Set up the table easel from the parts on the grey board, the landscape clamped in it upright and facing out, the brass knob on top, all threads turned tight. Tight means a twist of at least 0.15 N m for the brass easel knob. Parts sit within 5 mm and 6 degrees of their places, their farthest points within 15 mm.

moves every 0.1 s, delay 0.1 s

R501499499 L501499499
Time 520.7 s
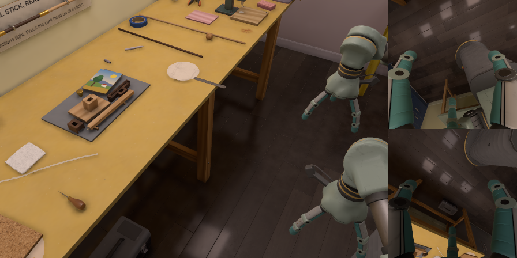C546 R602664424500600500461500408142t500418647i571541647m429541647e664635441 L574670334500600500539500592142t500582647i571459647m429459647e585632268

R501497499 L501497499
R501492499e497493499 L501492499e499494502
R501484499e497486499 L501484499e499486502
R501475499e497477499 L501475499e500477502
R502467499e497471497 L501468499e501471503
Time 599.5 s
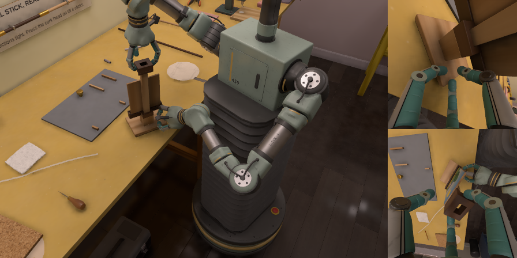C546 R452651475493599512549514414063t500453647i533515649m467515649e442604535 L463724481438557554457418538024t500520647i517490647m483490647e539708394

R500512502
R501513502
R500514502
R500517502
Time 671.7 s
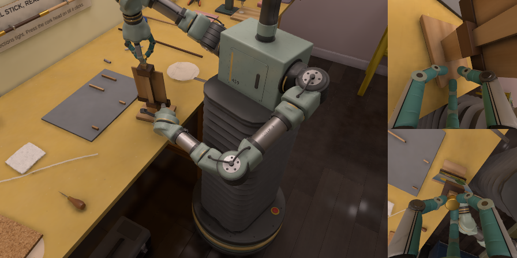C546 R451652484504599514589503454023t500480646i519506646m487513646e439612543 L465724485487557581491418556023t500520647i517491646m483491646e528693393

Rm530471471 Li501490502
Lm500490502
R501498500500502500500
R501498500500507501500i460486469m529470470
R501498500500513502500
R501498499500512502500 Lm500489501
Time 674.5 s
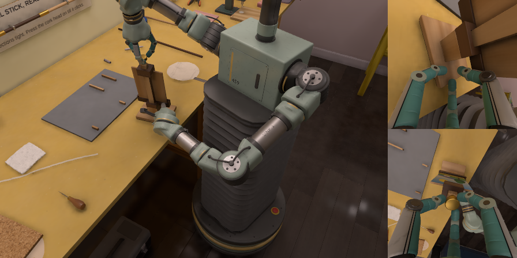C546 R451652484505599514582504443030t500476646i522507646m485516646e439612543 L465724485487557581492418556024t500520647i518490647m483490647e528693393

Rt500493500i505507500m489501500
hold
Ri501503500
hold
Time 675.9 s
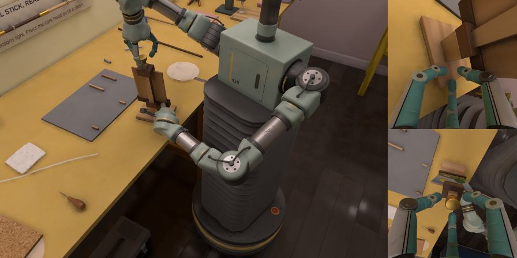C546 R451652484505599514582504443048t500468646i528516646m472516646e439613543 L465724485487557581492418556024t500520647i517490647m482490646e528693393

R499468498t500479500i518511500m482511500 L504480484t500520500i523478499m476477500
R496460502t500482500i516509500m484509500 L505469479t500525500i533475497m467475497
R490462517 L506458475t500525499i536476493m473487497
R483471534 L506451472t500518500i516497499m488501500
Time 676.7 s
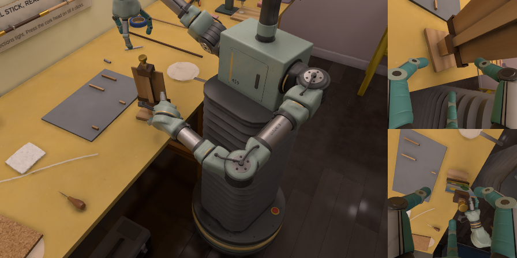C546 R442638498505599513582504443093t500445646i547527646m453527646e448604554 L467704472487557581491418557097t500556646i549471646m451471646e531681384

R482500540 L504481488
R487500531
R492500520
hold
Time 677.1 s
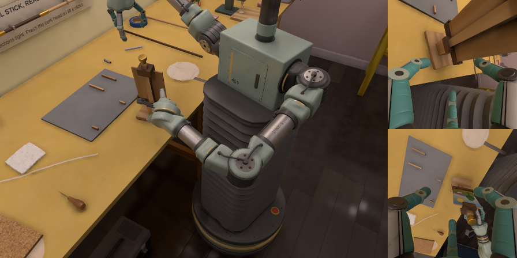C546 R436639511505599513582503443093t500445646i547527646m453527647e452605565 L468699468487557581491418557094t500555646i548472646m452473647e532676381

hold
hold
hold
hold
hold
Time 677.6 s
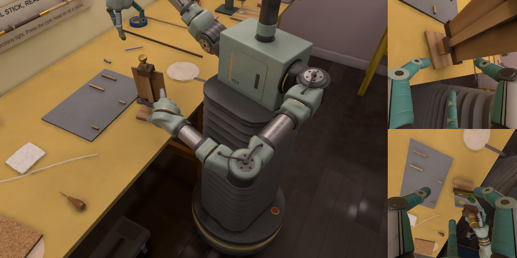C546 R435639513505599513582504443093t500445646i547527646m453527647e453606567 L468698468487557581491418557094t500555646i548472646m452473647e532676381

L504495486
L506491472
L508488458
L508487456
L507490467
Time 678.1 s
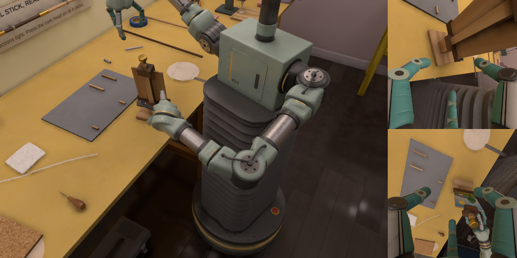C546 R435639513505599513582504443093t500445646i547527646m453527647e453606567 L469697462487557581491418557094t500555646i548472646m452473647e535675378

L505493481
hold
hold
hold
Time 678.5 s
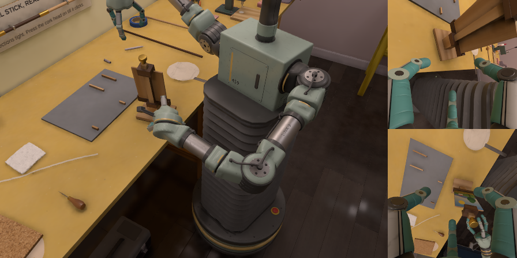C546 R435639512505599514582504443093t500445646i547527646m453527647e453606567 L470695454487557581491418556094t500555646i548472646m452473647e539673374

hold
hold
hold
hold
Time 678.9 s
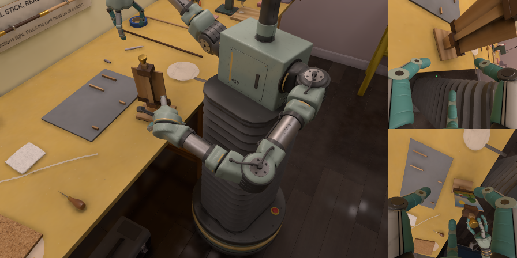C546 R435639513505599513582504443093t500445646i547527646m453527647e453606567 L470694454487557581491418557094t500555646i548472646m452473647e539673374

hold
hold
hold
hold
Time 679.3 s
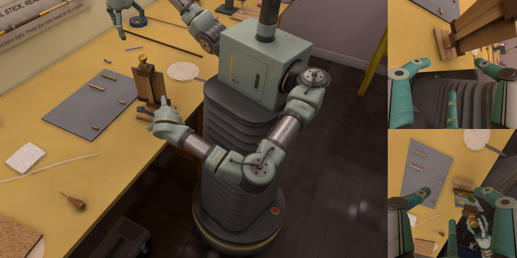C546 R435639513505599514582504443093t500445646i547527646m453527647e453606567 L470694454487557581491418557094t500555646i548472646m452473647e539673374

hold
hold
hold
hold
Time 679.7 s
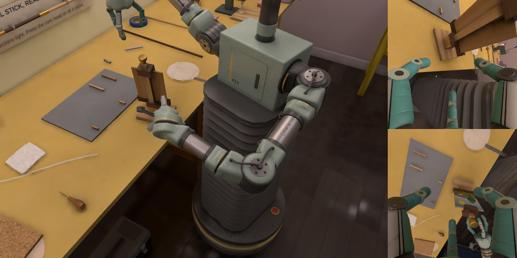C546 R435639513505599514582504443093t500445646i547527646m453527647e453606567 L470694454487557581491418557094t500555646i548472646m452473647e539673374

done
